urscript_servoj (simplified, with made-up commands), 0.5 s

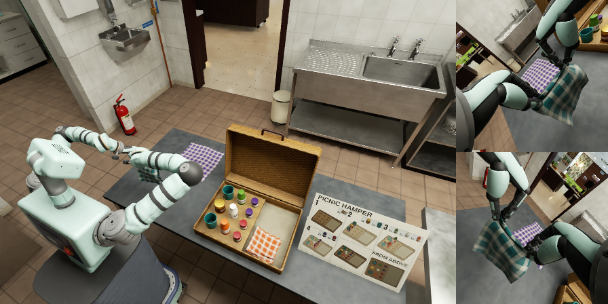R joints 113 61 -86 131 89 -74 112, 417 -34 1060, -3 15 -99, 96 29 1, 0, tips 8 37 102, 18 41 105, 4 52 103. L joints 87 58 -58 132 95 -96 109, 417 56 1060, -3 -15 -99, -95 30 -1, 0, tips 13 -32 106, 19 -43 106, 3 -44 105. Torso joints 238. Base. Camera -117 -783 1944, 62 35 -70, 46 -89 -5
right: servoj([1.9678, 1.0599, -1.5057, 2.2930, 1.5578, -1.2840, 1.9521])
right: rq_move(255)
right: set_thumb([0.008, 0.037, 0.102])
right: set_index([0.018, 0.041, 0.105])
right: set_middle([0.004, 0.052, 0.103])
left: servoj([1.5235, 1.0180, -1.0054, 2.3098, 1.6634, -1.6812, 1.9076])
left: rq_move(255)
left: set_thumb([0.013, -0.032, 0.106])
left: set_index([0.019, -0.043, 0.106])
left: set_middle([0.003, -0.044, 0.105])
set_torso([0.238])
set_base([0.000, 0.000, 0.0000])

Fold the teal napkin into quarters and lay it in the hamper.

right: servoj([1.9659, 1.0606, -1.5063, 2.2911, 1.5563, -1.2833, 1.9477])
right: set_thumb([0.015, 0.051, 0.095])
right: set_index([0.016, 0.026, 0.097])
left: servoj([1.5198, 1.0203, -1.0047, 2.3086, 1.6627, -1.6796, 1.9020])
left: set_thumb([0.015, -0.057, 0.095])
left: set_index([0.016, -0.027, 0.098])
left: set_middle([0.004, -0.038, 0.102])
set_base([-0.001, -0.135, -0.0021])
